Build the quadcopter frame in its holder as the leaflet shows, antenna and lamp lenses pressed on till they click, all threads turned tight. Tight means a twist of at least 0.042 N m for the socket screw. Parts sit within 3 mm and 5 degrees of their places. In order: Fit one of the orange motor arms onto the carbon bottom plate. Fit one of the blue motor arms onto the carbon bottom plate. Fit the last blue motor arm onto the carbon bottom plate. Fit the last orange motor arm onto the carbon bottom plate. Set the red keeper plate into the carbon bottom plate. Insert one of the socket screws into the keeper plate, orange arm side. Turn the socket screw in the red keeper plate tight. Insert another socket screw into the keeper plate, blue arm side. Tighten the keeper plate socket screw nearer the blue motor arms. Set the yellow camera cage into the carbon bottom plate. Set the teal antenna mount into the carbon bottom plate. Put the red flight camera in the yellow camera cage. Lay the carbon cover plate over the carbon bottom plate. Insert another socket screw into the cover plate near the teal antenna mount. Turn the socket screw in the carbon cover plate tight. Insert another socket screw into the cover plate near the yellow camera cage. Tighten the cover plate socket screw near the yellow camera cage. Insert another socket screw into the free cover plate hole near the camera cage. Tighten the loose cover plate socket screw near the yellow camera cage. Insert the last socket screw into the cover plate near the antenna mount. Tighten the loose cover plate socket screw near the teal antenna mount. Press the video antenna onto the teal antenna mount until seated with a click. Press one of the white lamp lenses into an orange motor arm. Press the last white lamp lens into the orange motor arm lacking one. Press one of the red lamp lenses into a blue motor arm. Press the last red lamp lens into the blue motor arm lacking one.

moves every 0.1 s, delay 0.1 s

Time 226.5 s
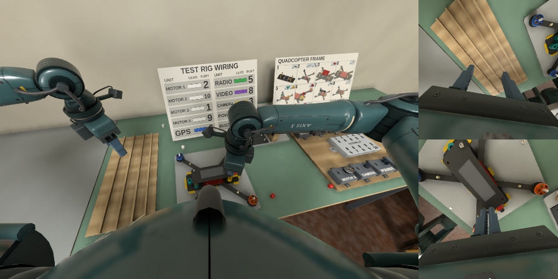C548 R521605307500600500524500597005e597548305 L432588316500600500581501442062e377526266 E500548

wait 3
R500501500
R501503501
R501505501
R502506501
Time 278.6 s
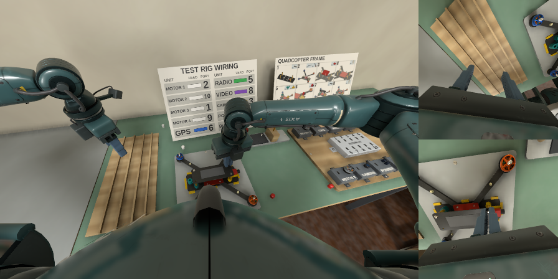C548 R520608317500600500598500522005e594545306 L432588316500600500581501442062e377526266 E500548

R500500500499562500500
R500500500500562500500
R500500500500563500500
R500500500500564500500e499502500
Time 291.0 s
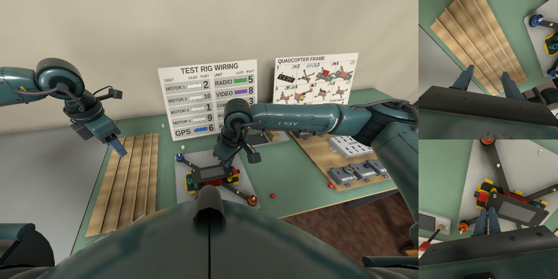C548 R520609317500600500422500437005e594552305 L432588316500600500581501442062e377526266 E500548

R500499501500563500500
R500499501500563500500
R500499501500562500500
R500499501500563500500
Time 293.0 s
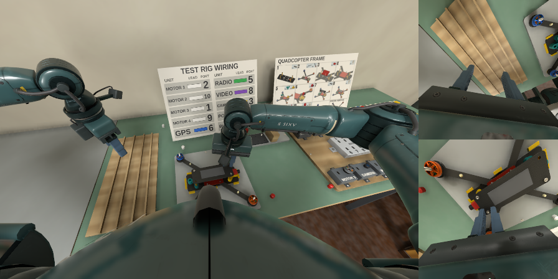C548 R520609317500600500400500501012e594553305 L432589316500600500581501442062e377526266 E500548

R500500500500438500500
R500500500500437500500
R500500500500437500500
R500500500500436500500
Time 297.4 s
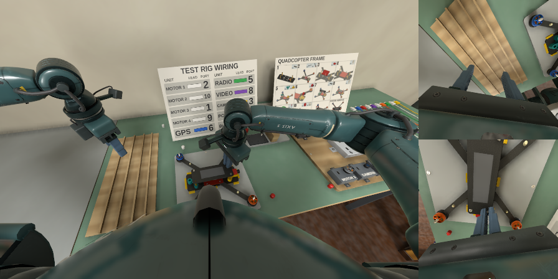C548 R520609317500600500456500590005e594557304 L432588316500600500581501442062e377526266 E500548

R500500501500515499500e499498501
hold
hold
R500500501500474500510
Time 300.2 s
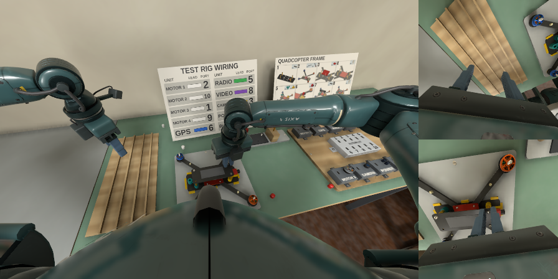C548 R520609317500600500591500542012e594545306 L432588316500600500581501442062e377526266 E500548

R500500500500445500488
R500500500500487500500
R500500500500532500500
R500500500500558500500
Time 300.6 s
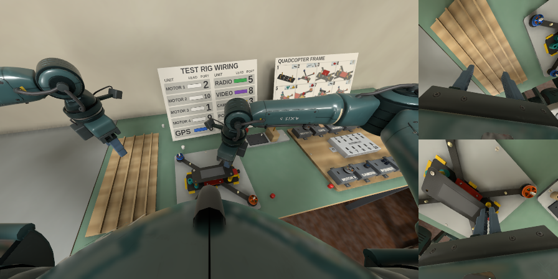C548 R520609317500600500548500588006e594544306 L432588316500600500581501442062e377526266 E500548

R500500500500563500500e499502500
R500500500500563500500
R500500500500562500500
R500500500500563500500
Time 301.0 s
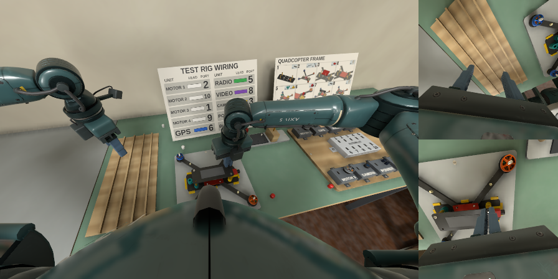C548 R520609317500600500599500512005e594546306 L432588316500600500581501442062e377526266 E500548

R500500500500564500500
R500500500500562500500e500501500
R500500500500563500500
R499500500500563500500
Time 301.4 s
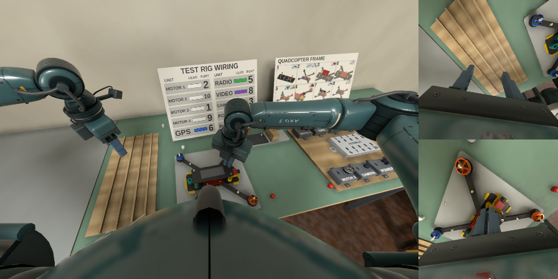C548 R520609317500600500578500438005e594547306 L432588316500600500581501442062e377526266 E500548

R499500500500563500500
R499500500500562501500
R500500500500562501500
R500500501500563500500e499503500
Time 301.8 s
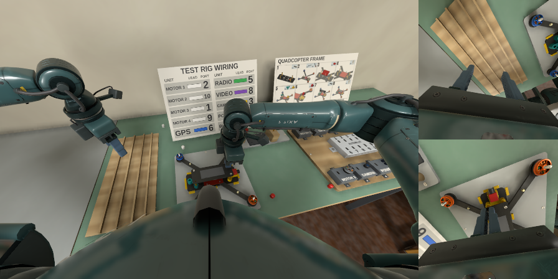C548 R520609317500600500500500400005e594549306 L432588316500600500581501442062e377526266 E500548

R500500501500564500500
R500500501500563500500
R500500501500562500500
R500500501500563500500
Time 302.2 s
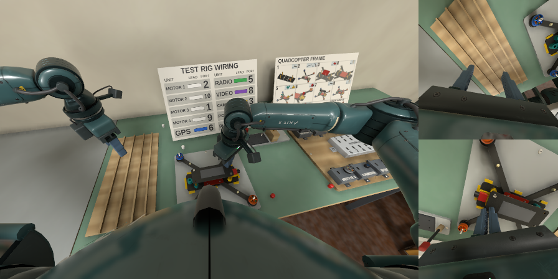C548 R520609317500600500422500438005e594551305 L432588316500600500581501442062e377526266 E500548

R500500500500490500500
hold
hold
hold
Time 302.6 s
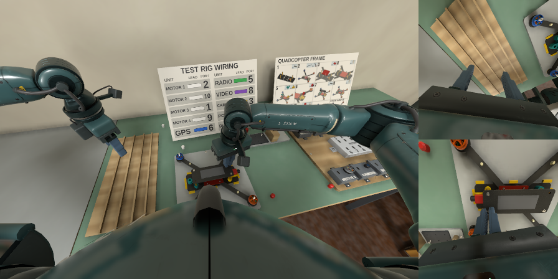C548 R520609317500600500412500453005e594552305 L432588316500600500581501442062e377526266 E500548

hold
R500500500500516500500
R500500500500531500500
R500500500500539500500
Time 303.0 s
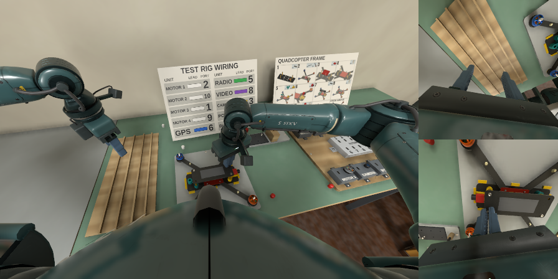C548 R520609317500600500411500455005e594552305 L432588316500600500581501442062e377526266 E500548

R500500500500489500500
hold
hold
hold
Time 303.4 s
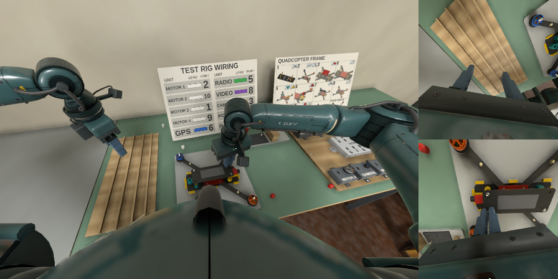C548 R520609317500600500409500458005e594553305 L432588316500600500581501442062e377526266 E500548

hold
R500500500500500500510
R500500500500500500509
hold
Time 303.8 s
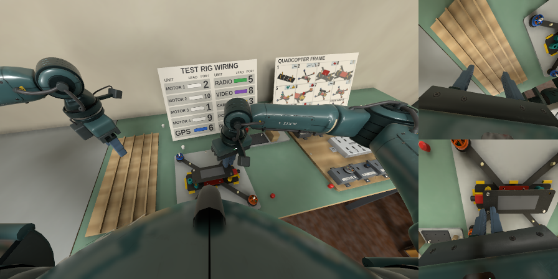C548 R520609317500600500409500458014e594553305 L432588316500600500581501442062e377526266 E500548

hold
R500499500
R500496500
R503492501500499500500
R511489504500495500500
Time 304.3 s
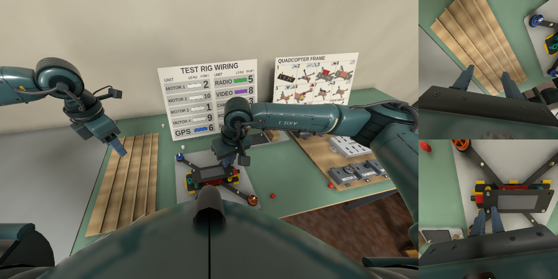C548 R520608317500600500409500458014e594552305 L432588316500600500581501442062e377526266 E500548

R522490509500490500500
R537496515500482500500
R547502522499476499500
R549504531497473497500
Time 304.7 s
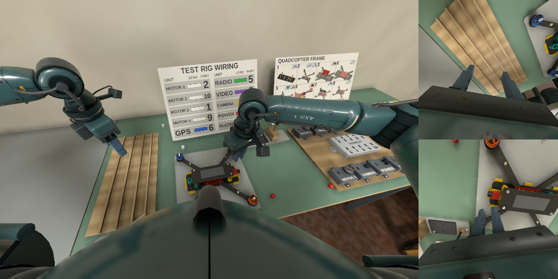C548 R531605322500600500419500441014e601550302 L432588316500600500581501442062e377526266 E500548

R544504538496472495500
R540503544495472493500
R536503548495472492500
R533503550496472491500
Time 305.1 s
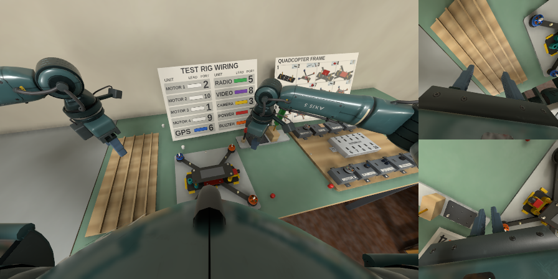C548 R549606338508600495447500415014e607548298 L432588316500600500581501442062e377526266 E500548

R529503547497475491500
R523503538498480492500
R516504527499485494500
R513505523500488495500
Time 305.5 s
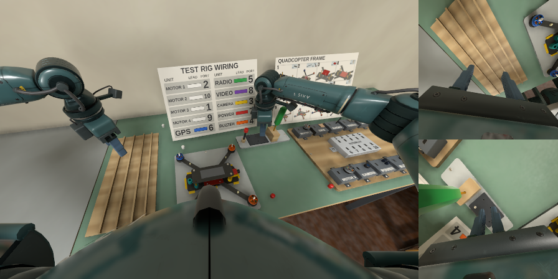C548 R560607355520598494477499403014e600546303 L432588316500600500581501442062e377526266 E500548

R511508520500490496500
R507515513500493497500
R503518505
R500512501
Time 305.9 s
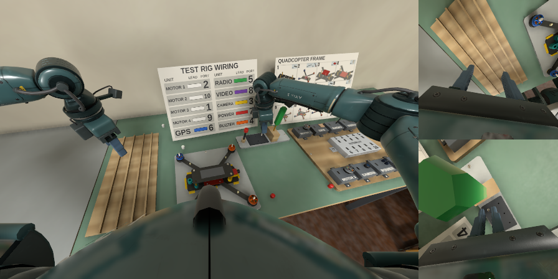C548 R564612362526597496489499401014e596547305 L432588316500600500581501442062e377526266 E500548

hold
hold
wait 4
R500503500
R500506501500499500500
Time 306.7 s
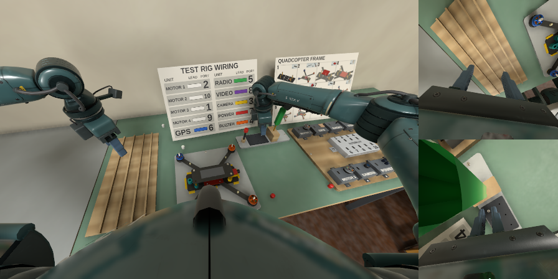C548 R564614362526597497489500401014e595549305 L432588316500600500581501442062e377526266 E500548

R499509500
R499508500
R500505500
hold
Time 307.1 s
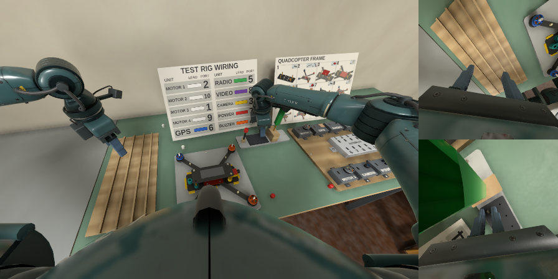C548 R564617362526597497490500401014e594550305 L432588316500600500581501442062e377526266 E500548

hold
R500500500500500500486
hold
hold
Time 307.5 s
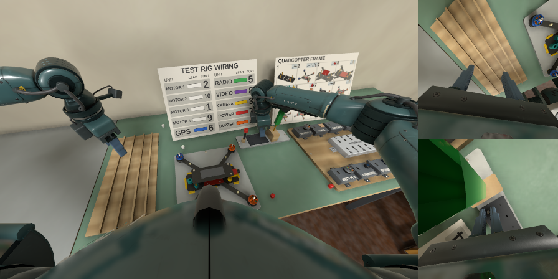C548 R564617362526597497490500401006e594550305 L432588316500600500581501442062e377526266 E500548

hold
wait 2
R500497500
R500493500
R500487500
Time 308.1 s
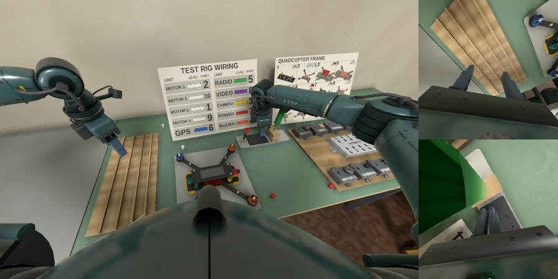C548 R564616362526597497490500401005e594550305 L432588316500600500581501442062e377526266 E500548

R500484500
R500482500
R500482500
R499481500
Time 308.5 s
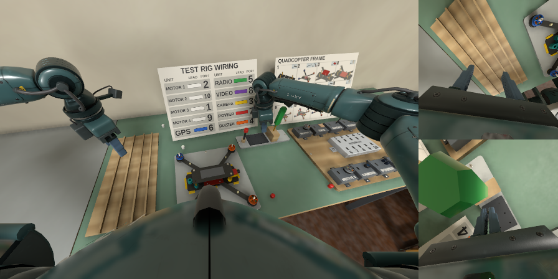C548 R564610362526597497490500401005e595547305 L432588316500600500581501442062e377526266 E500548

R499480499500499500500
R498479499500498500500
R499480498500498500500
R499479499500498500500
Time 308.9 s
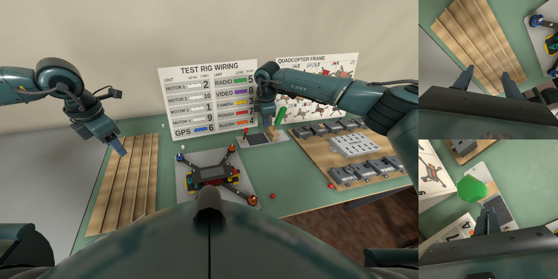C548 R563601362526597498492500400005e596543305 L432588316500600500581501442062e377526266 E500548

R496480497500495500500
R484482488500480500500
R471486477500463500500
R463495470500452500500e510492494
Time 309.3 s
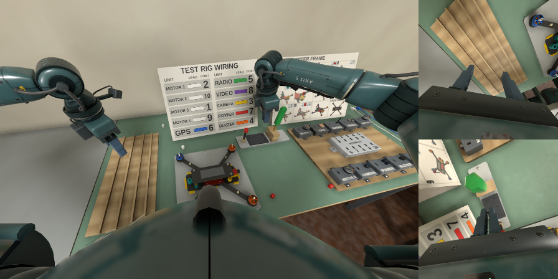C548 R559594358526597503511500401005e598540304 L432588316500600500581501442062e377526266 E500548

R460503468499449500500
R459508467499450500500
R458508467499449500500
R458508467500449500500
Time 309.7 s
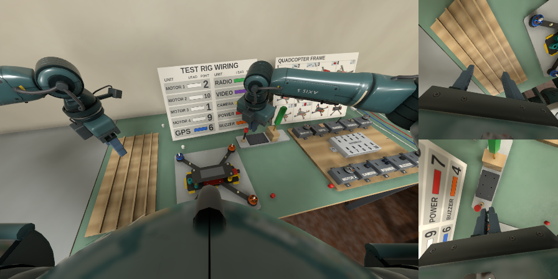C548 R543594345518596520574500433005e601537303 L432588316500600500581501442062e377526266 E500548

R458508466499449500500
R458508465499449501500
R458508465499449501500
R457508464500449500500
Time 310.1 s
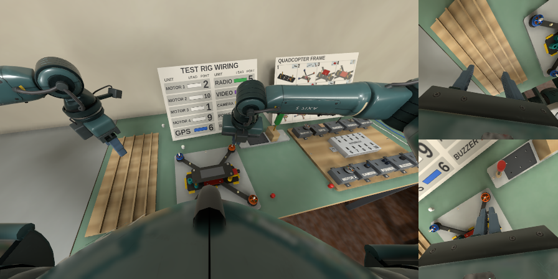C548 R525598331500597526600500500005e599539303 L432588316500600500581501442062e377526266 E500548

R458508464500450500500
R458508463500449500500e482502509
R459508463499449500500
R460507463500450500500
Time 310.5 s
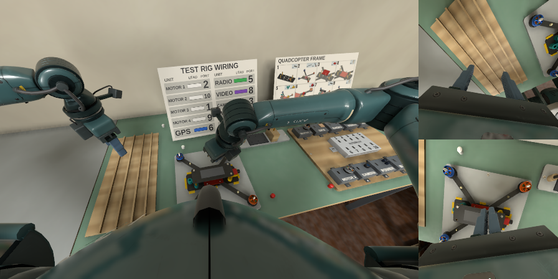C548 R506602314482597518568499573005e591541308 L432588317500600500581501442062e377526266 E500548

R463507465500453500500
R471506472500462501500
R480504480500473500500
R490502490500486500500
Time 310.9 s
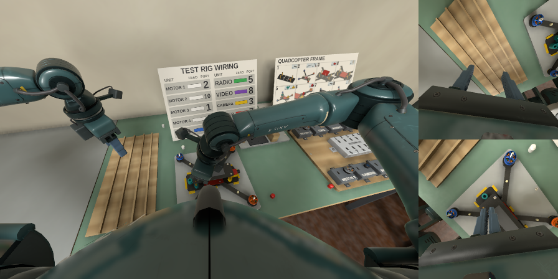C548 R494604302475597506520500598005e581543311 L432588316500600500581501442062e377526266 E500548

hold
hold
hold
R500500500
hold
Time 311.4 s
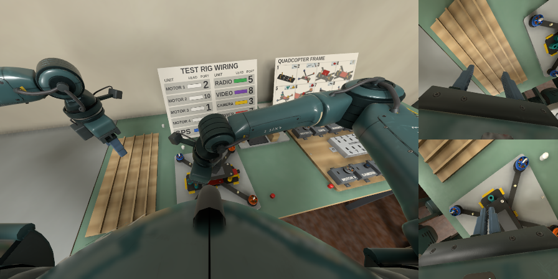C548 R493604301475597504516500599005e580543311 L432588316500600500581501442062e377526266 E500548

hold
R500501500
R499504500
R499506500
R500506500
R500505500
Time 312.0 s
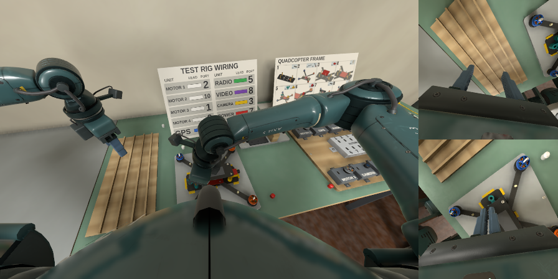C548 R492606301475597504516500599005e580544311 L432588316500600500581501442062e377526266 E500548

R500505501
R500505500
R500503500
hold
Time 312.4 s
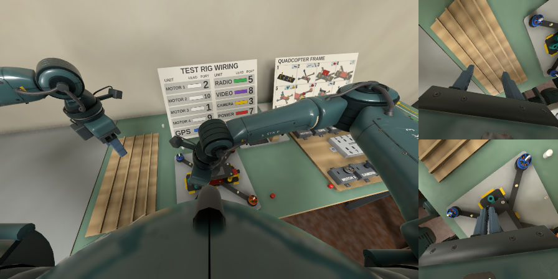C548 R493608302475597504516500599005e580545311 L432588316500600500581501442062e377526266 E500548

R500500500
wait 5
R500500500500500500510
R500500500500500500507
hold
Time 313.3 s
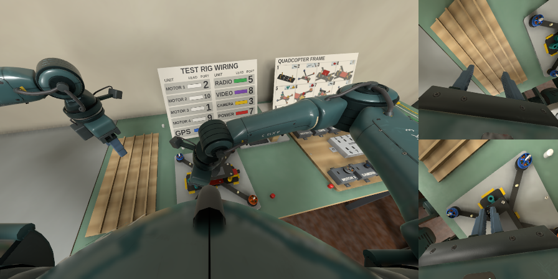C548 R493608302475597505516500599015e580545311 L432588316500600500581501442062e377526266 E500548

hold
R500500500500499498500
R500500500499496493500
R500500500499494489500
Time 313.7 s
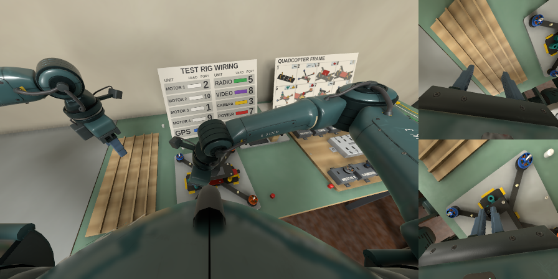C548 R493608301476597504515499599012e579545311 L432588316500600500581501442062e377526266 E500548

R500500500499493488500
R500501501499493488500
R500500501499493488500
R500500501499494490500
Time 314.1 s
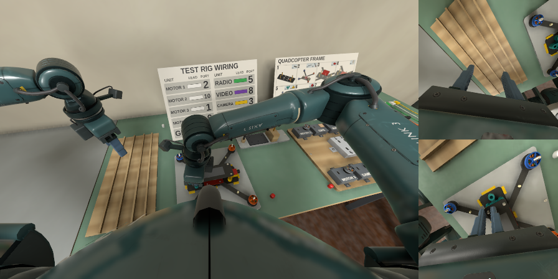C548 R493608302493600501505500600012e571542313 L432588316500600500581501442062e377526266 E500548

hold
R501500500
hold
hold
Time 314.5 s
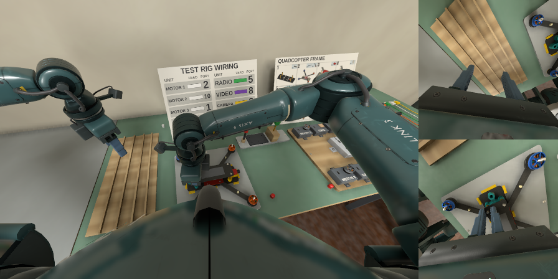C548 R493608302500600500501500600012e566541313 L432588316500600500581501442062e377526266 E500548

R499500500500525500488
R500500500500550500500
R500500500500561500500
R500500501500563500500
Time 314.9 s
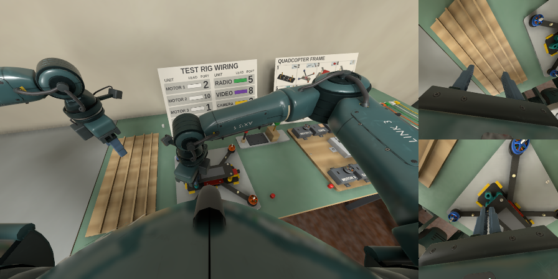C548 R493608302500600500543500590006e566541313 L432588317500600500581501442062e377526266 E500548

R500500500500564500500
R500500500500564500500
R500500500500563500500
R500500500499563500500
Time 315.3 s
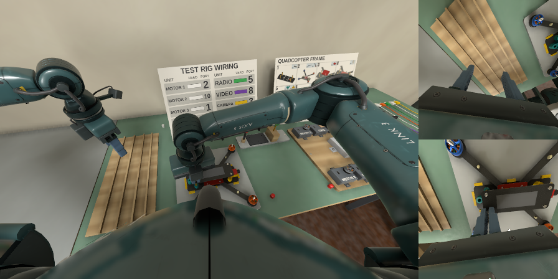C548 R493608302500600500598500521005e566543313 L432588316500600500581501442062e377526266 E500548

R499500500499562500500e500502500
R499500500500563500500
R499500500500563500500
R500500500500562500500
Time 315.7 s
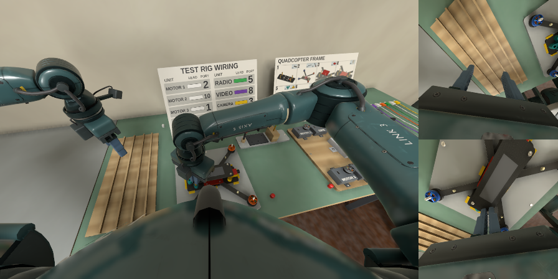C548 R493608302500600500578500437005e566544313 L432588316500600500581501442062e377526266 E500548

R499500500500563500500
R499500500500563500500
R499500501500563500500
R499500501500563501500e502502500
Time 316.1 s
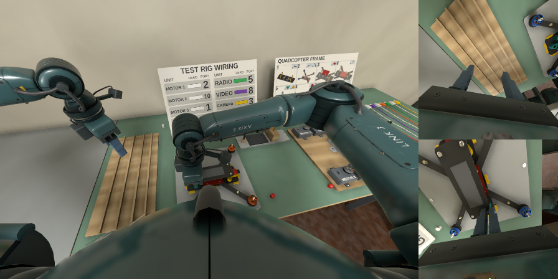C548 R493608301501600500500500400005e566546313 L432588317500600500581501442062e377526266 E500548

R499500501501563501500
R499500501501564500500
R499500501500563500500
R499500501500564500500
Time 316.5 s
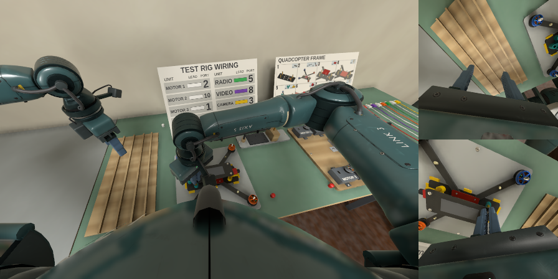C548 R493607301500600500422500438005e566546313 L432588317500600501581501442062e377526266 E500548

R499500501500563500500
R499500502500562500500
R500500502500563500500
R500500502500564500500
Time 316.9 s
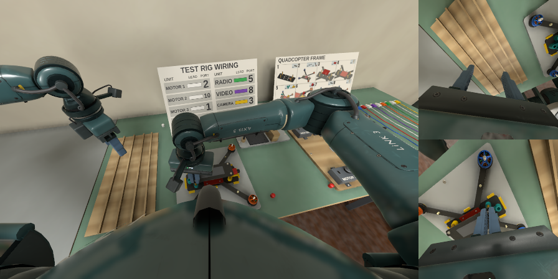C548 R493608301500600500402500521005e566549313 L432588317500600500581501442062e377526266 E500548

R500500502500564500500
R500500501500560500500
R500500501501539500500
hold
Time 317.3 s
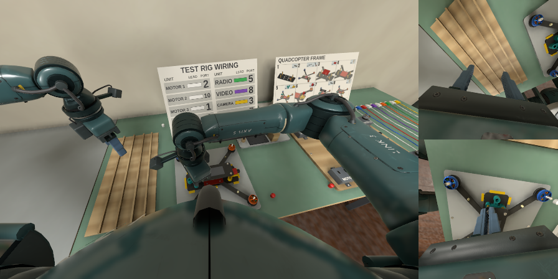C548 R492608301500600500452500588005e567552312 L432588316500600500581501442062e377526266 E500548

hold
R500500501500500500500
R500500501500496500510
R500500501500475500507
R500500501500452500500
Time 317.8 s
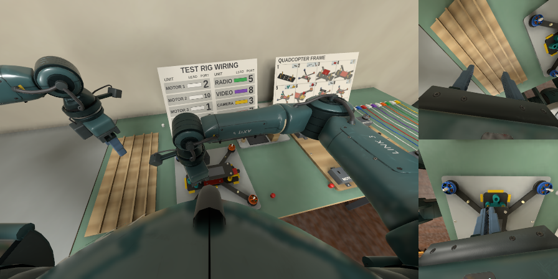C548 R492608301500600500455500590005e567553312 L432588317500600500581501442062e377526266 E500548

R501500500500440500500
R500500500501438500500
R500500500501437500500
R500500499500437500500
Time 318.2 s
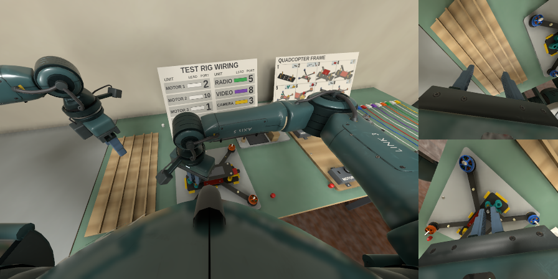C548 R493608302500600500406500534012e567550313 L432588316500600500581501442062e377526266 E500548

R500500500500437500500
R500500500500437500500
R500500500500437500500e500489501
R500500500500437500500
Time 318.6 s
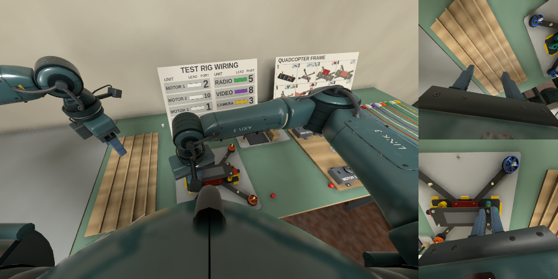C548 R493608302500600500414500448012e566548313 L432588316500600500581501442062e377526266 E500548

R500500500500437500500
R500500500500437500500
R500500500500437500500
R500500500500438500500
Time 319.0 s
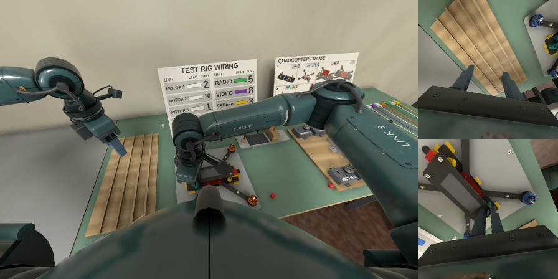C548 R493608302500600500498500400012e566545313 L432588316500600500581501442062e377526266 E500548

R500500500500437500500
R500500500500437501500
R500500500500437501500
R500500500500437500500
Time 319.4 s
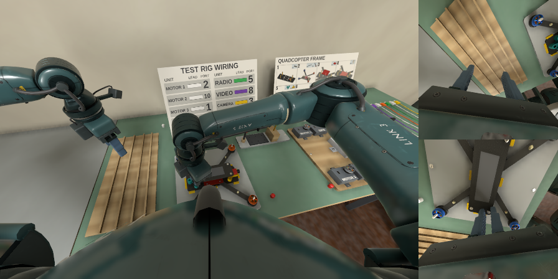C548 R493608302500600500577500436012e566543313 L432588316500600500581501442062e377526266 E500548

R500500500501437500500
R500500500500438500500
R500500500500437500500
R500500500500436500500
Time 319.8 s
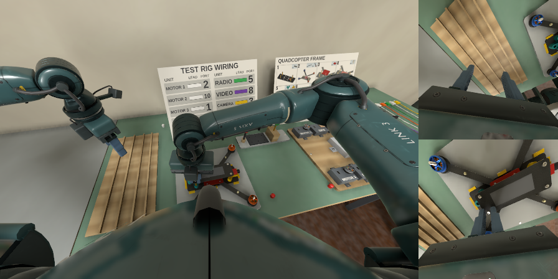C548 R493608302500600500600500508012e566542313 L432588316500600500581501442062e377526266 E500548

R500500500501437500500
R500500500501437500500
R500500500500437500500
R500500500500446500488
